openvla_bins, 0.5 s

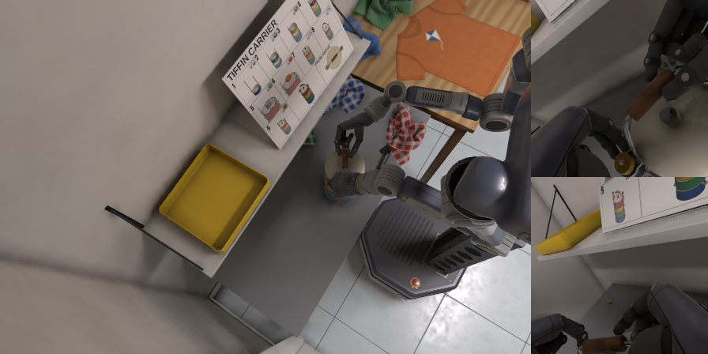R 254 -77 1261, -16 98 14, -96 -18 20, 9, tips 15 30 125, 15 64 125, 6 43 74, -10 40 66, -21 39 60. L 253 35 1271, 13 34 93, 94 27 -23, 28, tips 15 -25 124, 24 -68 126, 7 -68 126, -10 -40 63, -22 -39 57. Base. Camera 1484, -13 -34 -93

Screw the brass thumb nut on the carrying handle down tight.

128 128 128 128 128 128 16 128 128 128 128 128 128 128 128 128 128 128 128 128 128 128 128 127 129 111 82 1 73 128 128 128 128 128 128 128 128 128 128 128 130 128 128 129 128 128 128
